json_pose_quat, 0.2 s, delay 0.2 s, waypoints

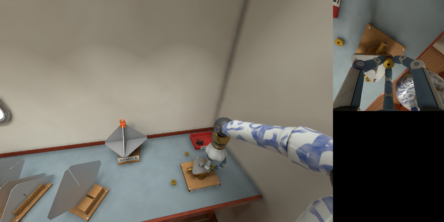R 442 5 103, 0 0 -100, -93 -37 0, 24, tips 0 -19 147, 18 10 147, -18 11 146. Base. Camera 29 165 669, 83 13 -54, 16 -99 0
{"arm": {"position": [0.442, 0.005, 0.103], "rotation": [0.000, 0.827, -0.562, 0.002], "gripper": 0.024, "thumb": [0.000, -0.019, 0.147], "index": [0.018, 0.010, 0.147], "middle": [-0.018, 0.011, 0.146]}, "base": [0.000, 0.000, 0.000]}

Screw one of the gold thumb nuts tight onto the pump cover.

{"arm": {"gripper": 0.006, "thumb": [0.000, -0.005, 0.141], "index": [0.002, 0.001, 0.138], "middle": [-0.004, 0.002, 0.139]}, "base": [0.000, 0.000, -0.001]}
